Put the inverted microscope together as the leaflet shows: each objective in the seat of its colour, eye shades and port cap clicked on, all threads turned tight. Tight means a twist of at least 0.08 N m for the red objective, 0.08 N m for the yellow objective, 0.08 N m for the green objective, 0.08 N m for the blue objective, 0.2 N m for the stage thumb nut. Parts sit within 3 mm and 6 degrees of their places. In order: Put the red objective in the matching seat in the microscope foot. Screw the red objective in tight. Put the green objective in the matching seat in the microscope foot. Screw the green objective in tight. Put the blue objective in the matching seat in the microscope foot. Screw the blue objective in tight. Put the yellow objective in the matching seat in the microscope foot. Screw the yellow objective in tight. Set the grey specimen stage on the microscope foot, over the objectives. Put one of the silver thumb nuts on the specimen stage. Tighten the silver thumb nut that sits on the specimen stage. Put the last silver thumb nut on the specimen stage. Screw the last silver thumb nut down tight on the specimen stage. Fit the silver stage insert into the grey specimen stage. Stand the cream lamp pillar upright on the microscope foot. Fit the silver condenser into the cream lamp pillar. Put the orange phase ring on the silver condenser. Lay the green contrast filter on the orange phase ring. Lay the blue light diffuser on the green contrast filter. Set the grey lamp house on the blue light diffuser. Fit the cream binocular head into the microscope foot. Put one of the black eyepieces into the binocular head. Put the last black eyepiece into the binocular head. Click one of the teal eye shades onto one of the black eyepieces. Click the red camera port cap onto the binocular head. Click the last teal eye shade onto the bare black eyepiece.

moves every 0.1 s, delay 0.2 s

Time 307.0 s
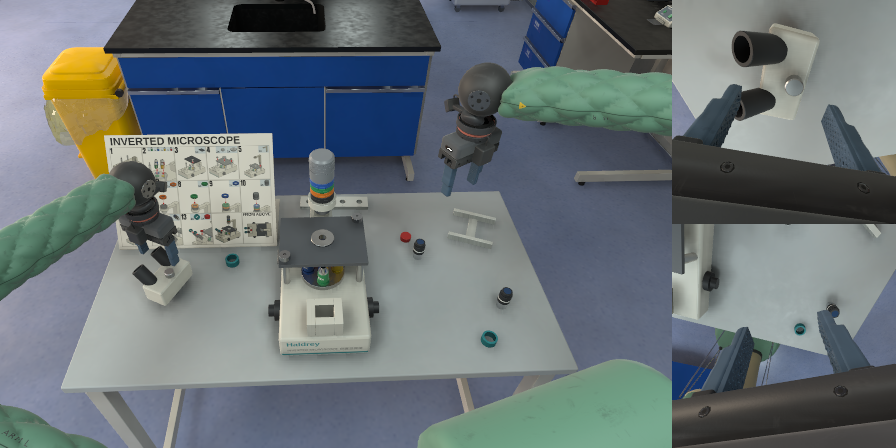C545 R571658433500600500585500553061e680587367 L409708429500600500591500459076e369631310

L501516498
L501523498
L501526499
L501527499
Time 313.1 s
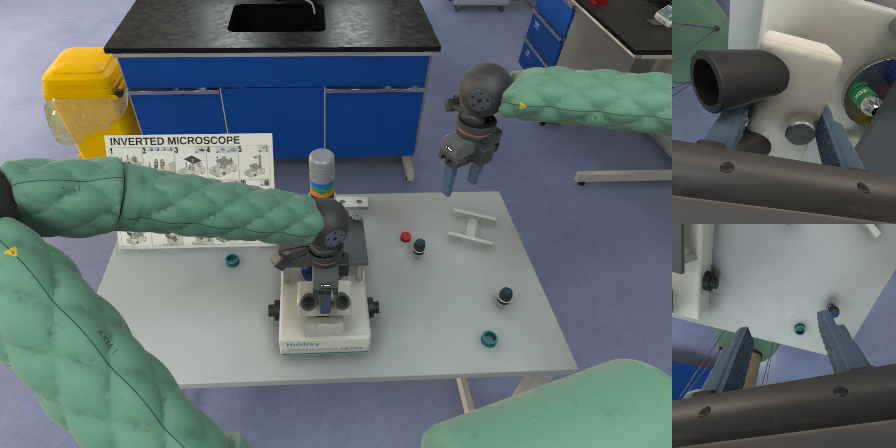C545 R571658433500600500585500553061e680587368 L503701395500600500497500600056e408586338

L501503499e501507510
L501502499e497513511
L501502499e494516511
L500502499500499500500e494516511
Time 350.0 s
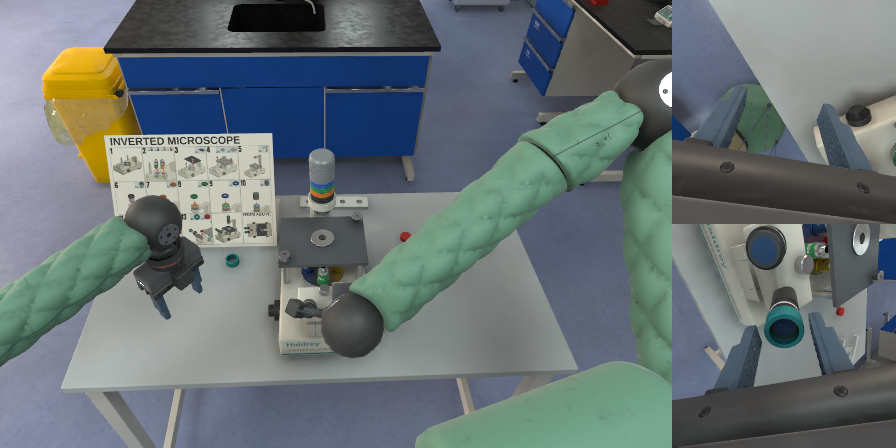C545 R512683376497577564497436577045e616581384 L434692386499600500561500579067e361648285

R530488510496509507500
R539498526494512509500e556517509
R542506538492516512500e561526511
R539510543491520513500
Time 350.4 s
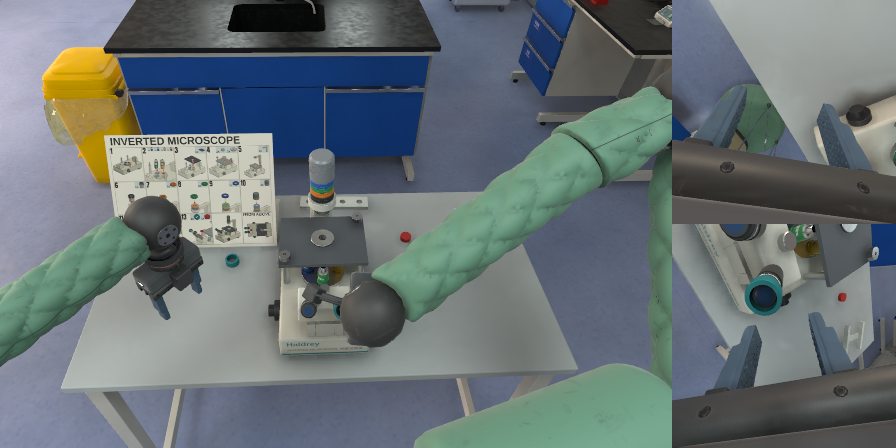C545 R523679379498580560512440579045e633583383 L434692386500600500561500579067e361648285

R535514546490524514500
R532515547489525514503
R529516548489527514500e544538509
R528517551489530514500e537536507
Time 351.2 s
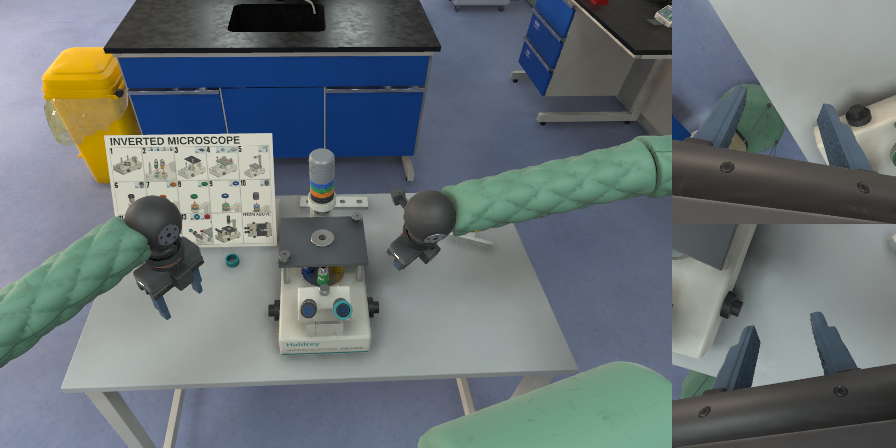C545 R550693419499594534584482552048e672611389 L434692386499600500561500579067e361649285

R515522553489533508500e500529513
R513522552490531506500e492526515
R510523552490530505500e487525516
R508524552491529504500e481525518
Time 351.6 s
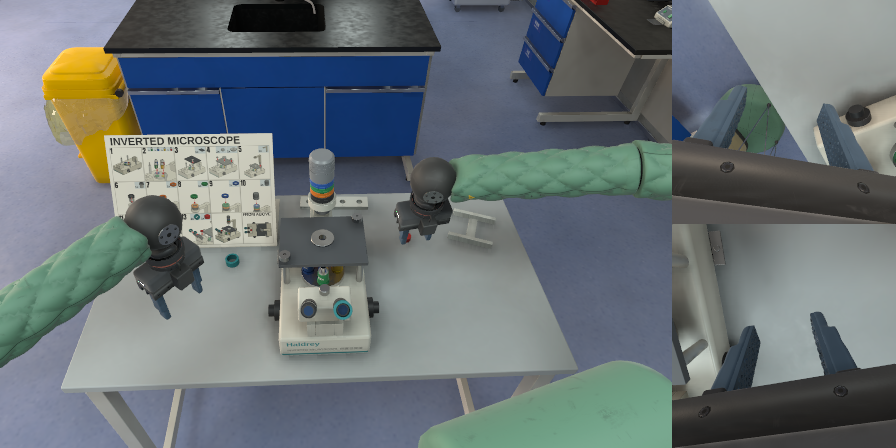C545 R556703442500598518600499508048e674622393 L434692386499600500561500579067e361649285

R505527551492526502500e476526519
R503528549493523501500e472527520
R501530543494520501500e471527519
R499528532496515501500
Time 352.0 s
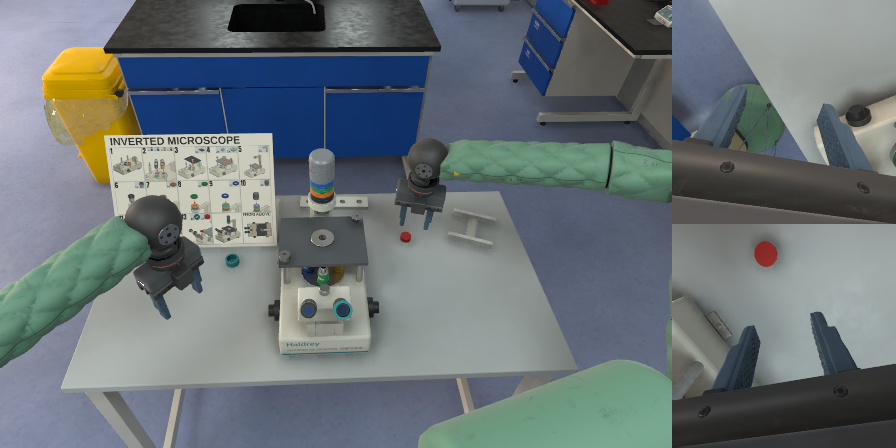C545 R559714464500600505595501469048e667632400 L434693386499600500561500579067e361649284

R499525520498510500500
R500518509499505500500
R501508502500502500500
hold
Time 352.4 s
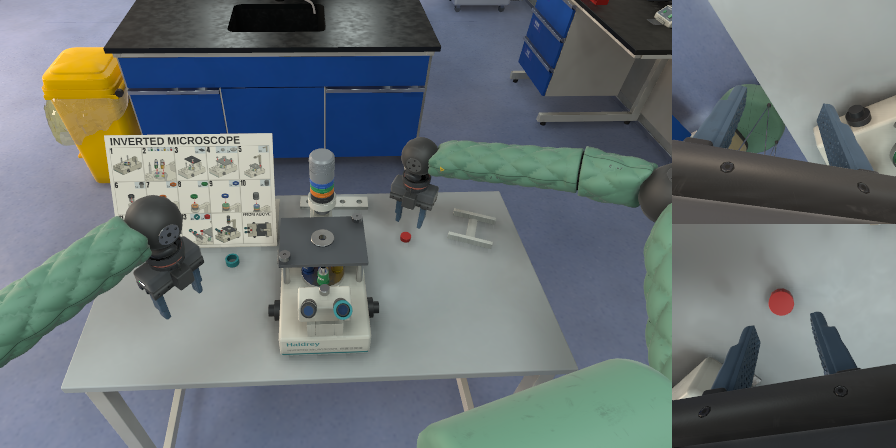C545 R559725474500600500589500454048e661639404 L434693386499600500561500579067e361650284

hold
hold
R500508500
R500517500
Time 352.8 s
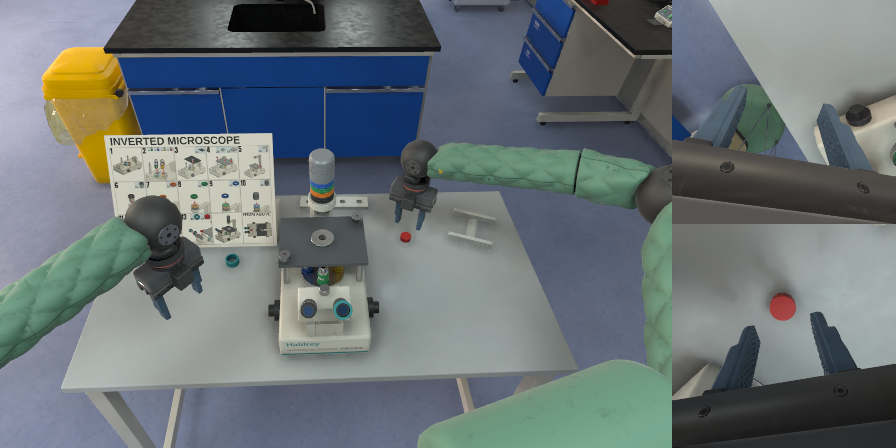C545 R559726474500600500589500454048e661640404 L434692386499600500561500579067e360650284

R500523500
R501523500
R501521499
R501517498
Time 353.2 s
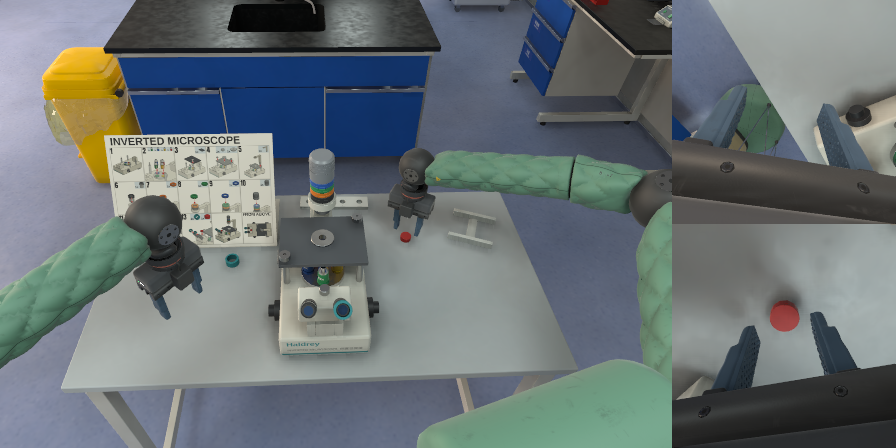C545 R559735475500600500589500454048e660644406 L434693386499600500561500579067e361649284

R500509499
hold
R501498499
R502498499501500500469
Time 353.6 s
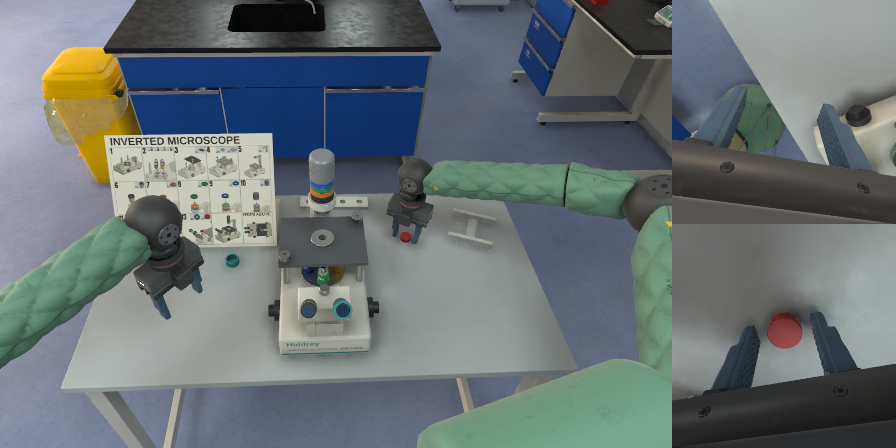C545 R559740475500600500589500454048e659647406 L434692386499600500561500579067e360650284

hold
R501499499500500500500
hold
hold
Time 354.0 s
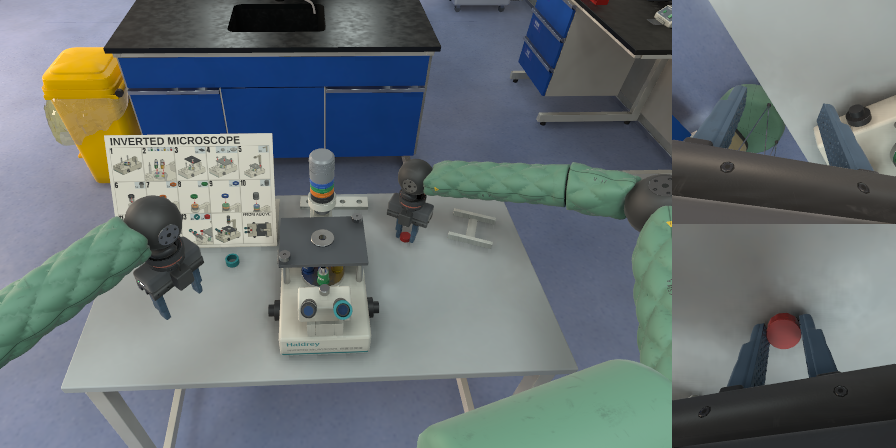C545 R559740475500600500589500454029e660647406 L434692386499600500561500579067e360649284

hold
R501488498
R501477495500499500500
R500466485500497500500e502483496
R499460473500496500500
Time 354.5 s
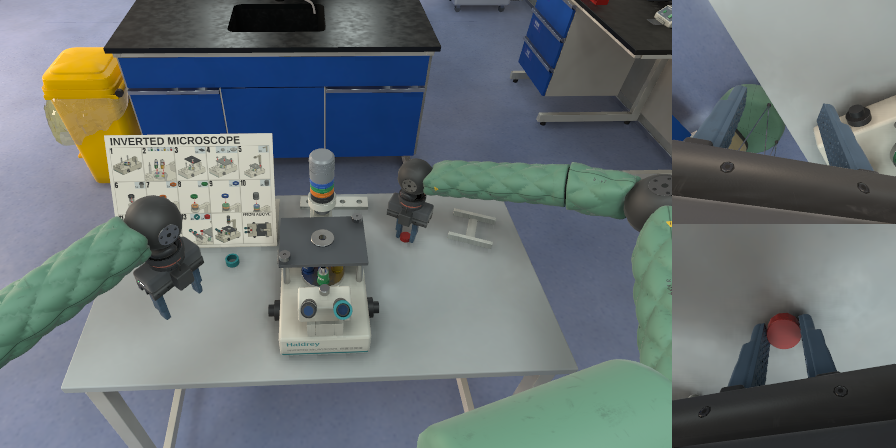C545 R559737474500600500589500454029e660645406 L434693386499600500561500579067e361650284

R496458462500495500500
R493459455499494500500
R489462451499493500500
R486463450499492500500e499479494
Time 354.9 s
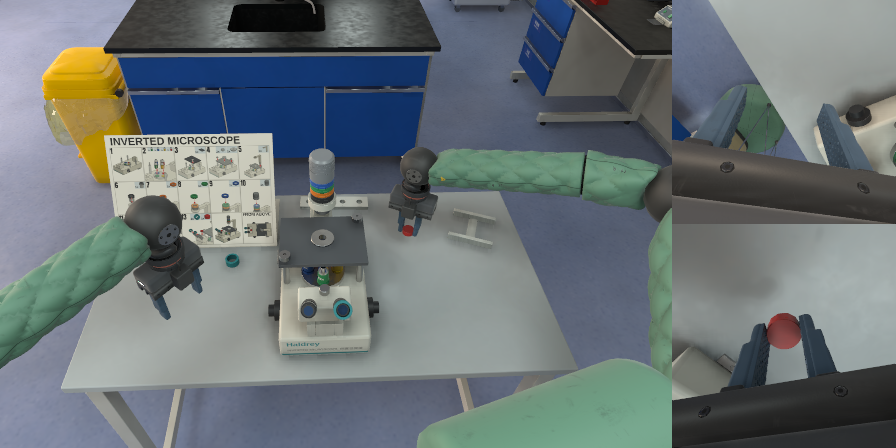C545 R557721462500600501592500460029e665634401 L434692386499600500561500579067e360650284

R482466450499491500500
R479467449500490500500
R476468449500490500500
R473469451499490500500
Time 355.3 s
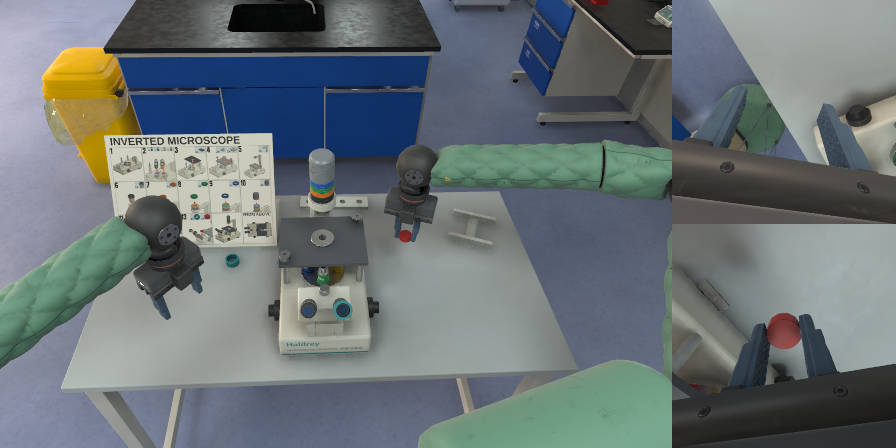C545 R550707442500600501596500471029e666624398 L434692386500600500561500579067e361649284

R469471454499490500500e474482502
R465473454499490500500
R462474455500491500500
R460476457500492500500
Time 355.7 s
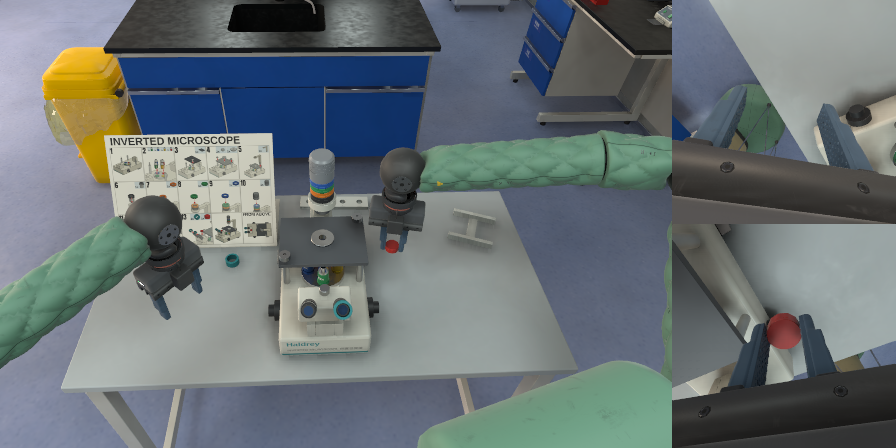C545 R537695423500600501599500485029e657616398 L434692386499600500561500579067e361649285

R457480460500492501500
R454484462499493501500
R456494469499494500500
R460502475500495500500
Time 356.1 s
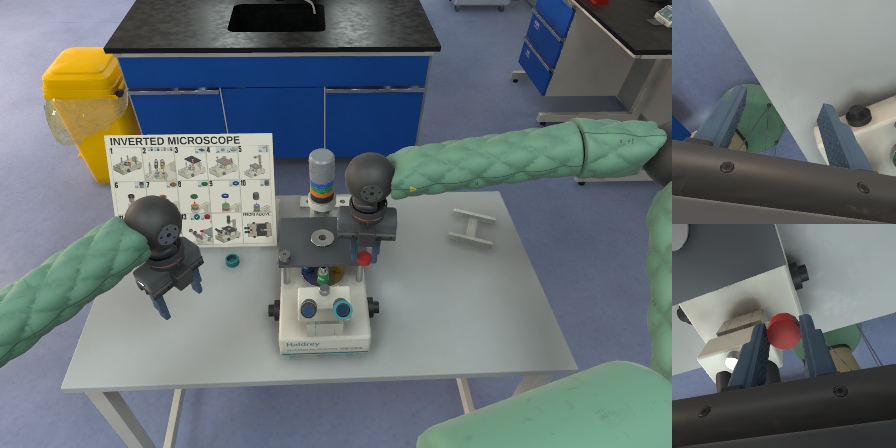C545 R519686406500600501600500497029e641610400 L434692386499600500561500579067e361649285

R474511485e467505506
R487513492500499501500e481507505
R498509497500499501500
hold
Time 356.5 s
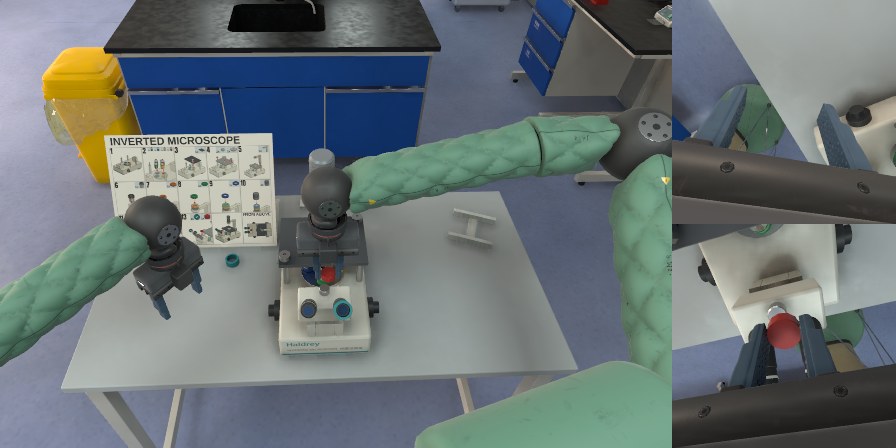C545 R504688398501600500600499503029e628610402 L434693386500600500561500579067e361648285

hold
hold
hold
R500501500
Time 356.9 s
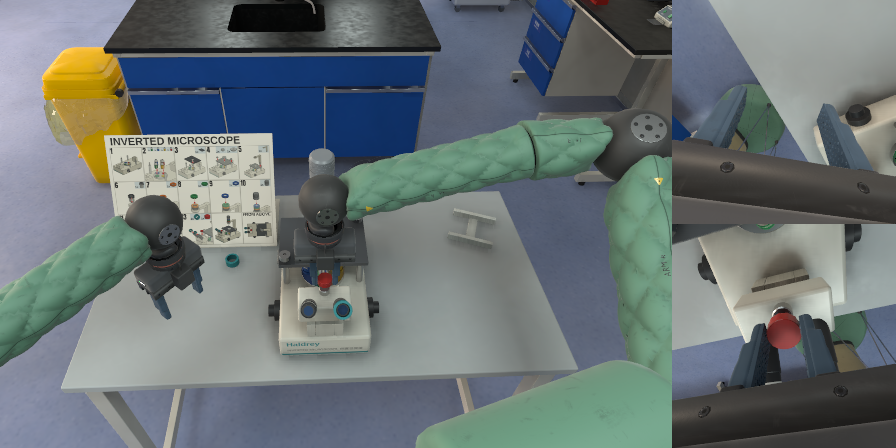C545 R503690398500600500600500504029e627610402 L435692386499600500561500579067e361649285

R501503500
R501504500
R501504500
R501504499
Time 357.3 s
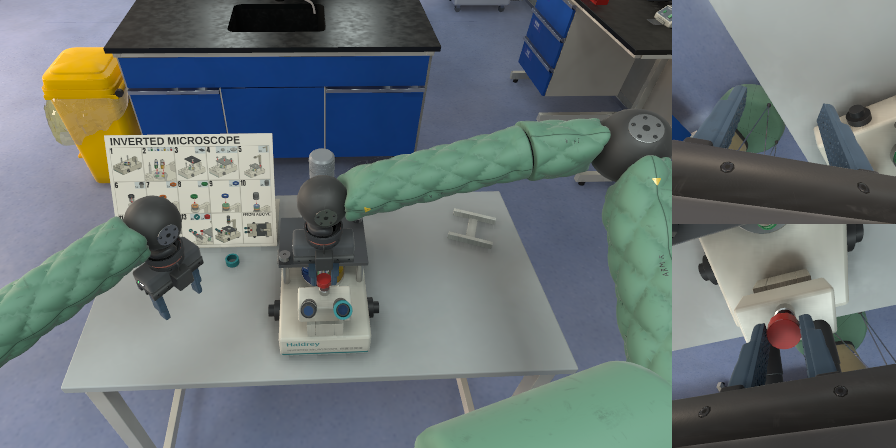C545 R503691398500600500600500504029e627611402 L434693386500600500561500579067e361649285

R501504499
R501504499
R501504499
R501504499
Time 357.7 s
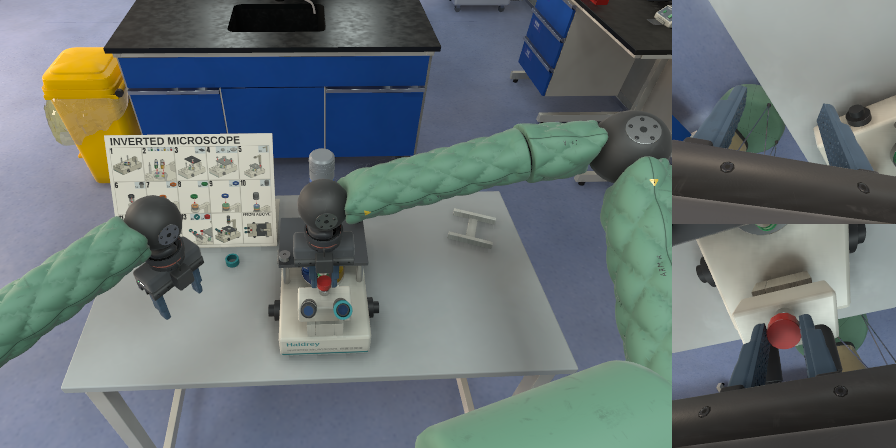C545 R503694398500600500600500504029e627612403 L434692386499600500561500579067e361649285

R501504499
R501504499
R501504499
R501505499
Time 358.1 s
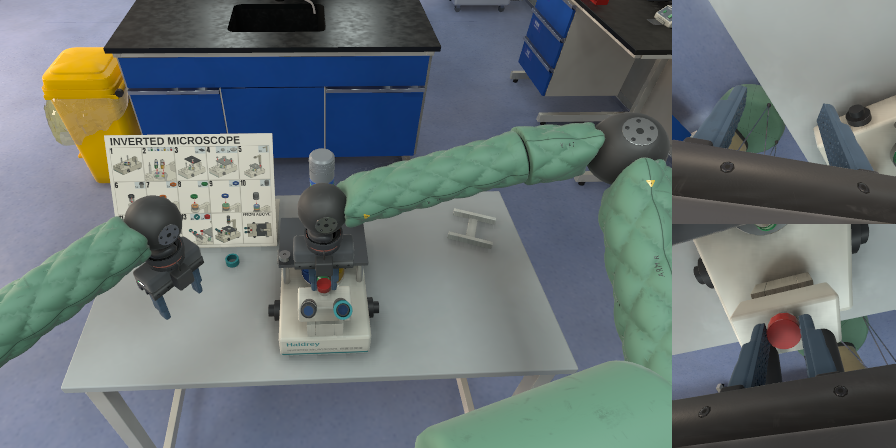C545 R503696398500600500600500504029e626613403 L434692386499600500561500579067e361649285

R501504499
R500504499
R500505499
R500505500
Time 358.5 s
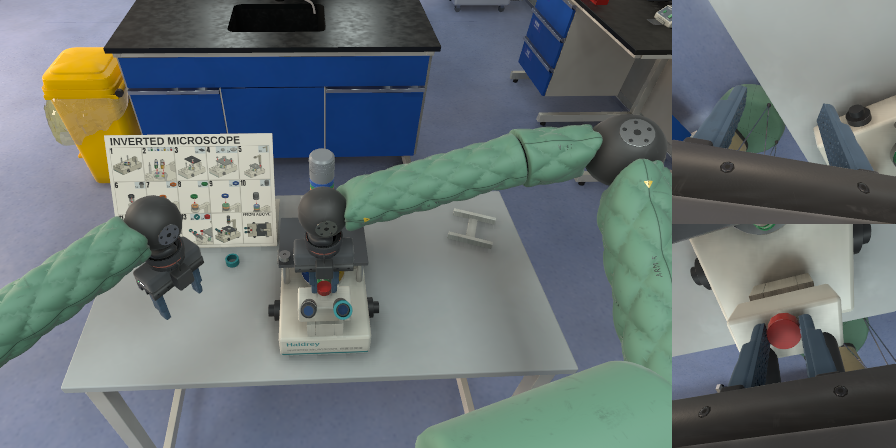C545 R503697398500600501600500504029e626614404 L434692386499600500561500579067e361649285

hold
R500503500
R500502500
R500501500
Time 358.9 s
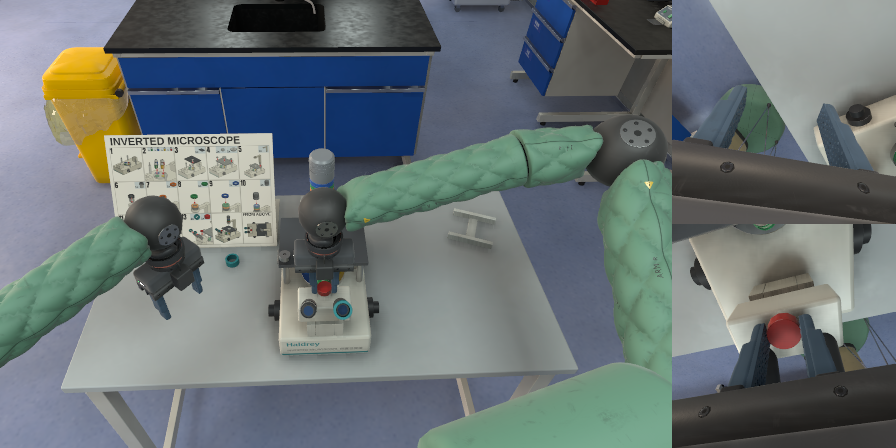C545 R503697398500600500600500504029e626614404 L434693386499600500561500579067e361649285

hold
hold
R501499499
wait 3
R501498499
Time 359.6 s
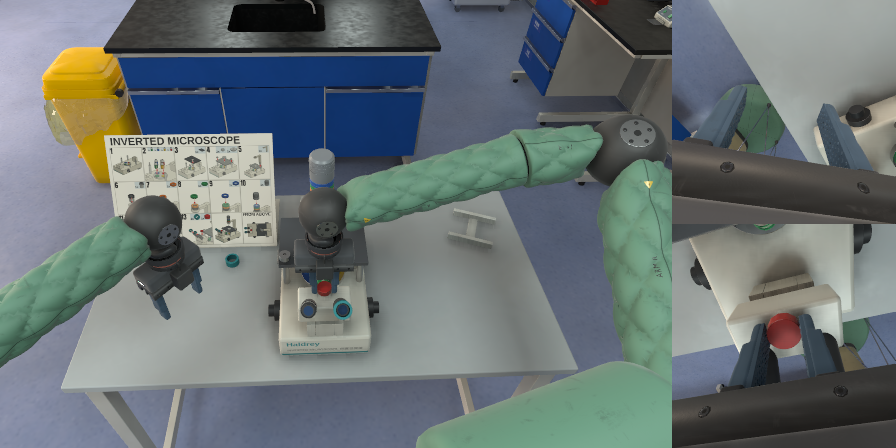C545 R503697398500600500600500504029e626614404 L434692386499600500561500579067e361649285

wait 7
R501498499500500500512 L491497498
R501497499 L479495497
R500490499 L464494496
R498482500 L452493495
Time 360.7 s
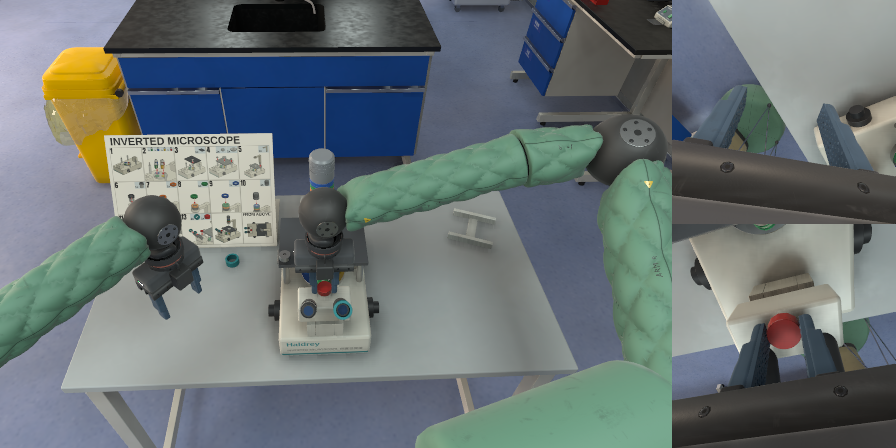C545 R503697398500600500600500504041e627614404 L430692386500600500561500579067e360653283

R488480505502500500500 L448495494500500500500
R475485510504500500500 L453498494
R460494517506500500500 L464503496
R450501523508500501506 L478507498
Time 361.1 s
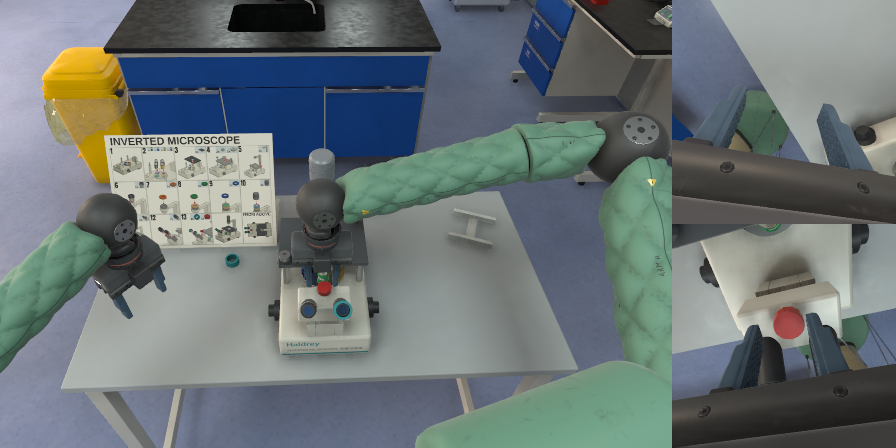C545 R499691400500600502600500504041e622611403 L412690385500600500561499579067e359671275

R444508527511500501500 L491505499
R444512529513500501510 L499501499
R446516530515499502500
R447520532515499502503e438511491 L502498498500500500500
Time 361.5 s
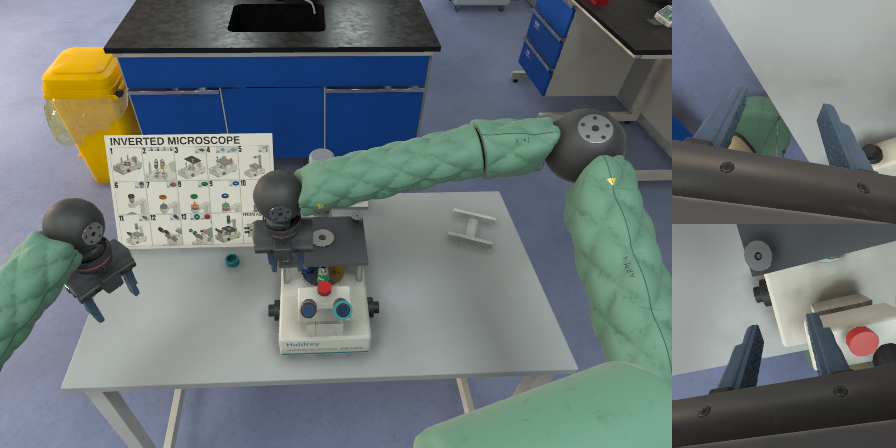C545 R475694412500599516600499504051e600611402 L404693385500600500561500579067e359676274

R451524533515500502500
R454529535515500502500
R460535536515500502500
R466539537514499502500
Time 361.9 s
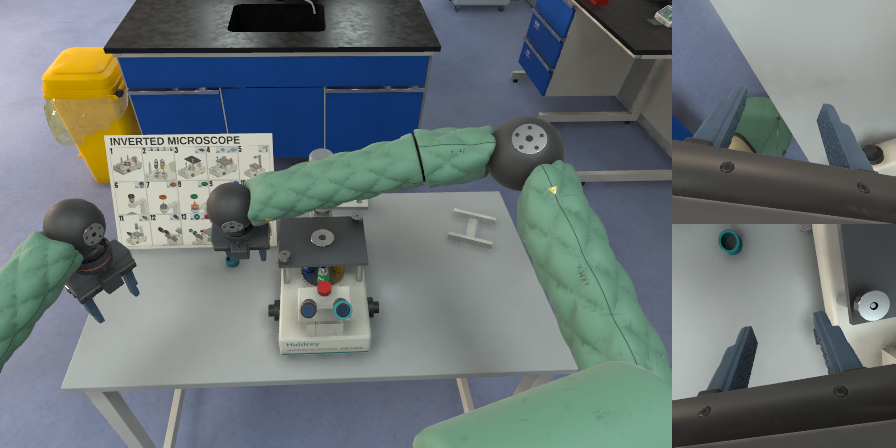C545 R457702425499594534600499504054e577616399 L404693384500600500561500579067e359676273

R476540535512499501500
R486538531509500501500
R494529522506500501500e483536504
R498521514504500501500e492538508
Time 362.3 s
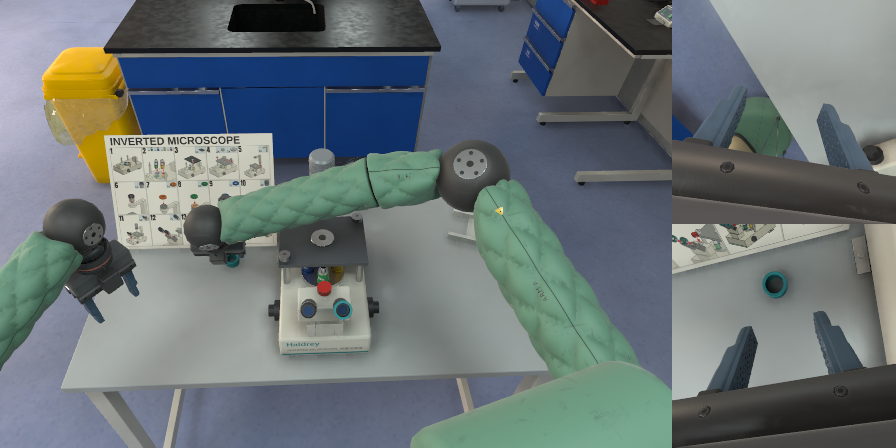C545 R444719440499587549600499505054e562627397 L404693385500600500561500579067e359676274

R501511508e496528506
Re495517502
hold
hold
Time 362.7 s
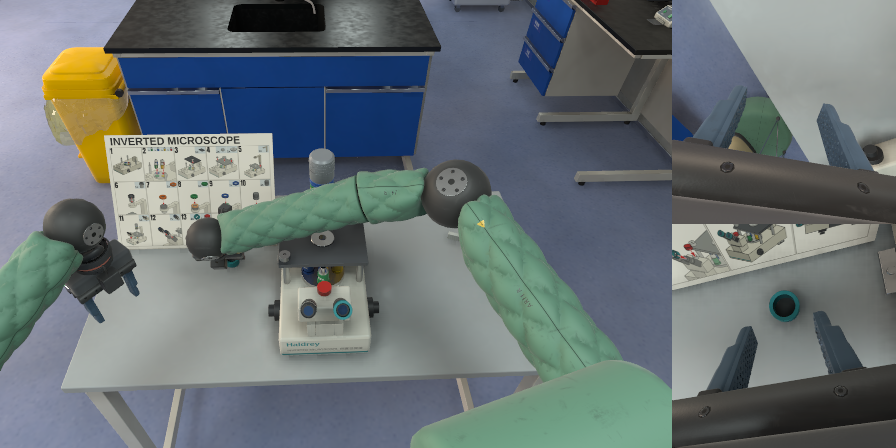C545 R443727446498585553600500504054e562635400 L404693385500600500561500579067e359676273

R500506503
R500514508
R501519512
R501519512
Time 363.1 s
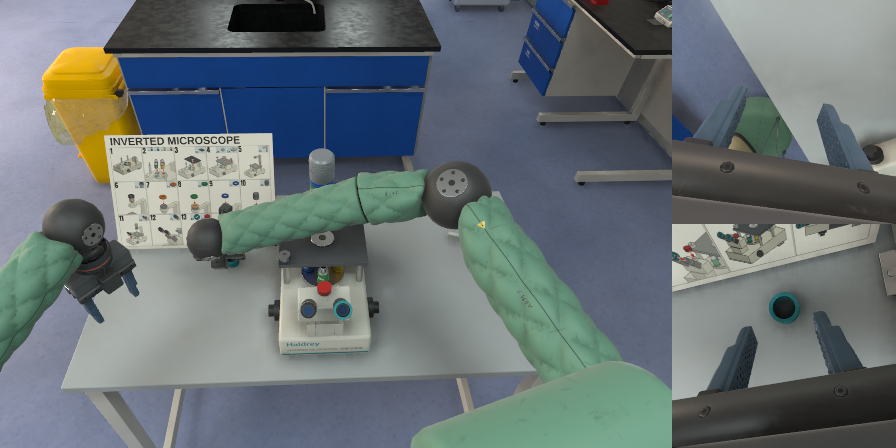C545 R442729447498585553600500504054e561637400 L404693384500600500561500579067e359676273

R500517510e493531503
R500513508e497535505
R501506504e498526503
hold
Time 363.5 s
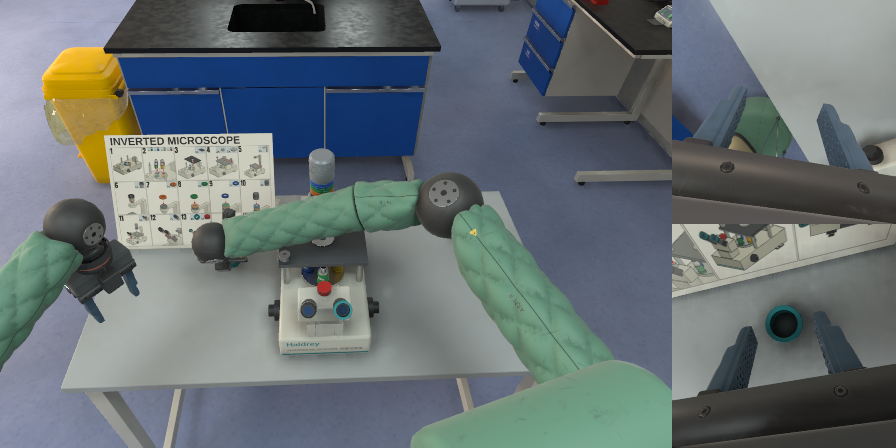C545 R442737452498585553600500504054e561646402 L404693385500600500561500579067e359676273

R501499499
R501498499501500500469
hold
hold
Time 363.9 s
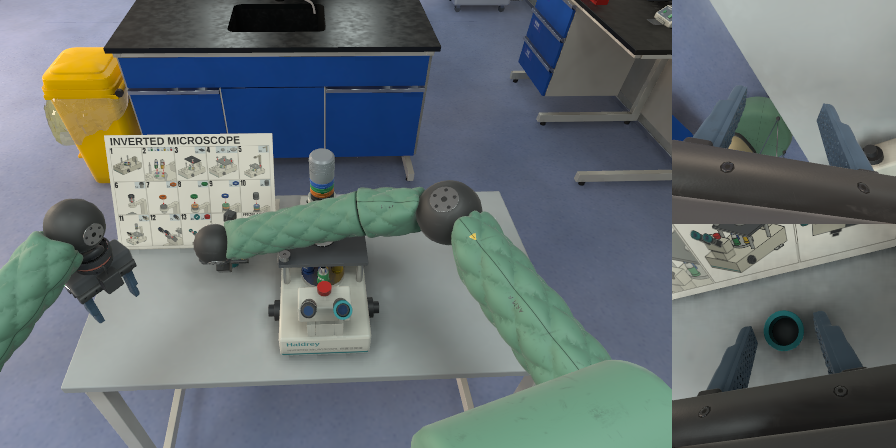C545 R442738453498585553600500504054e562648403 L404693384500600500561500579067e359676273

hold
hold
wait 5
R502487499
R504474496501500501500
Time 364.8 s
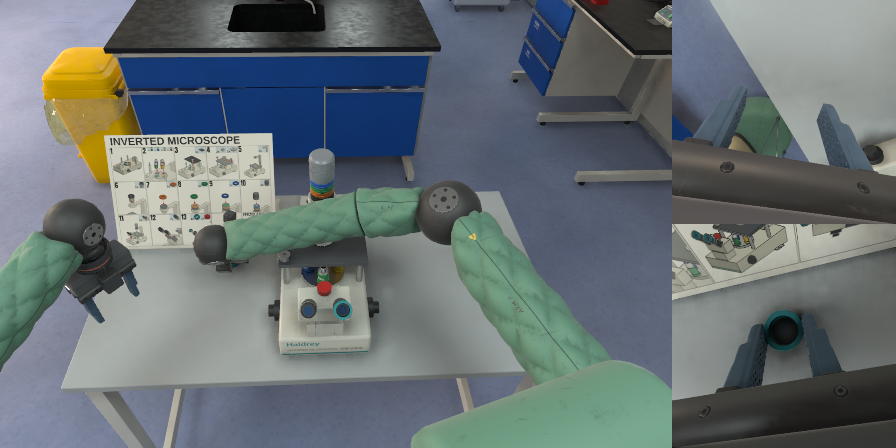C545 R442738453498585553600500504034e562648403 L404693384500600500561500579067e359676273

R509461488503500501500
R514454479505500500500
R520451470507500500500
R524450463509500501500
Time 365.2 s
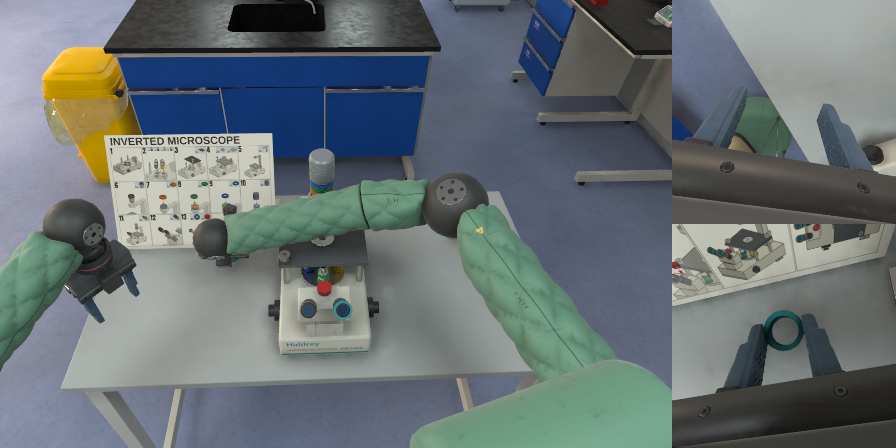C545 R444727450497583556600500505034e567637402 L404693385500600500561500579067e359676273

R527454459510500501500
R529455457511501500500e510456487
R529459457512501500500e507458484 L501498499
R530461455513501500500e506461483
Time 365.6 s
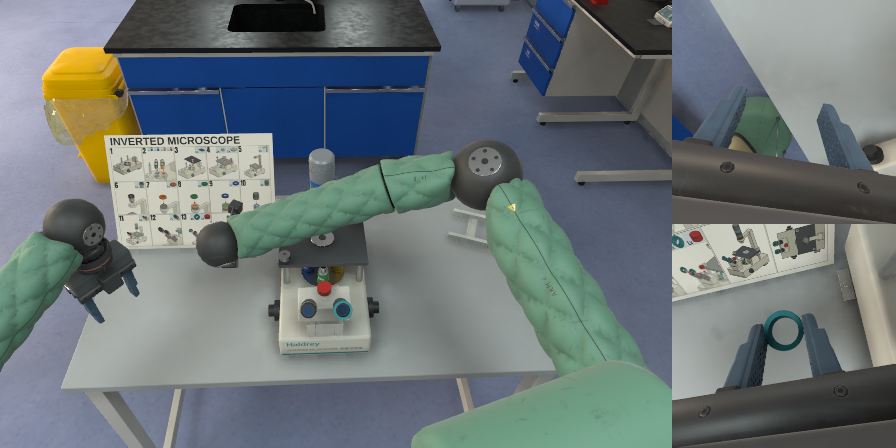C545 R454707434496574567600501505034e575617399 L404693384500600500561500579067e359676273

R532463452513501500500e505463482
R532464452513501500500e503464480
R533467452513501501500e501466479
R534469450513501501500e499468478
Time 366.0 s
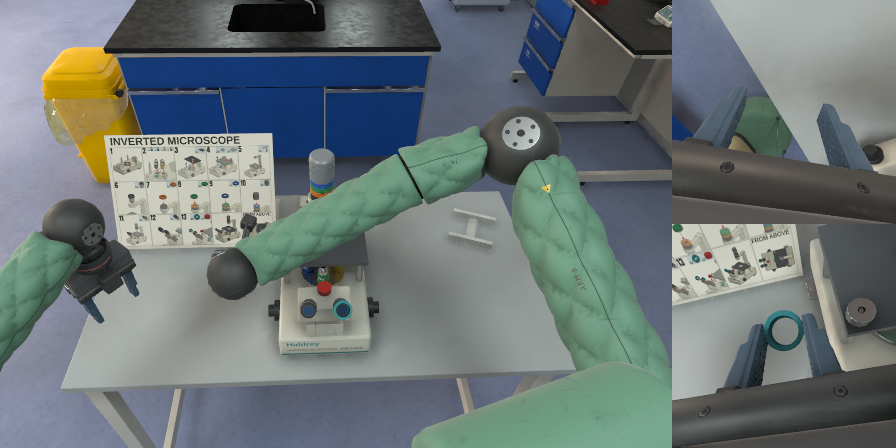C545 R466692415496561579600500505034e580599391 L404693384500600500561500579067e359676273

R535471448513501500500e497470477
R535475449512501500500e495474477
R536479448511501500500e494476477
R536484450509501501500e492480479
